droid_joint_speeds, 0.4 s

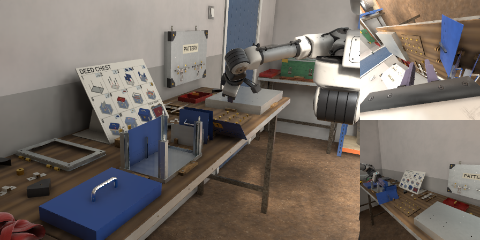R joints 91 109 -86 135 62 -98 40, 618 -275 174, 29 -69 -66, 5 70 -71, 26. Torso joints 577. Base. Camera 189 925 445, 46 -84 -28, -88 -48 2

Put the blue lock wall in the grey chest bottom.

[0.01, 0.00, 0.01, 0.00, 0.00, 0.00, 0.00, 0.76, 0.000, -0.060, 0.106, 0.003]
